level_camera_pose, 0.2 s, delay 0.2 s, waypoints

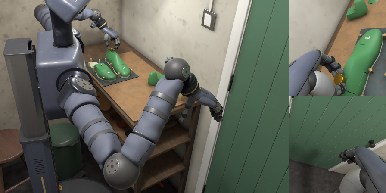R 207 604 768, 0 100 0, 96 0 27, 96, tips 15 -12 123, 21 106 124, 4 106 125, -13 107 122, -28 104 102. L -163 808 1684, 0 100 0, -99 0 13, 19, tips 16 -30 124, 23 -63 125, 6 -64 125, -10 -41 56, -22 -41 51. Base. Camera 925, 3 57 82, 100 -5 0
R552651442500600500596500527096t500500500i500500500m500500500r500500500l500500500 L459702671500600500401500513019t500500500i500500500m500500500r500500500l500500500 B500500500

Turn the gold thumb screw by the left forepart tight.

L460702671500600500445500584004t498487496i499506498m500506498r500498499l501501500 B500500499
